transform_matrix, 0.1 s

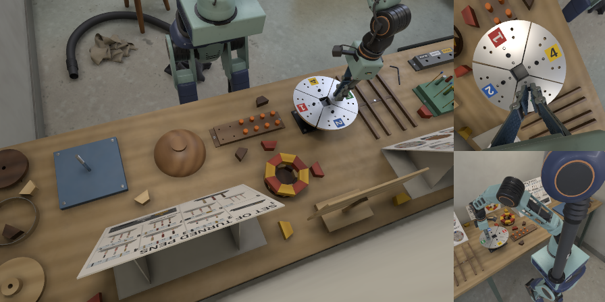R 449 291 944, 0 0 -100, -96 27 0, 8. Base. Camera 855 -318 1662, -40 22 -89, 34 94 8
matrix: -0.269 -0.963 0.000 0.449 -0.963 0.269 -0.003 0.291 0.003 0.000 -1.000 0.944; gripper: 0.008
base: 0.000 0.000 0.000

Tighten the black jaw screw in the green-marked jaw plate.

matrix: -0.450 -0.893 -0.001 0.448 -0.893 0.450 -0.003 0.291 0.004 0.000 -1.000 0.944; gripper: 0.000
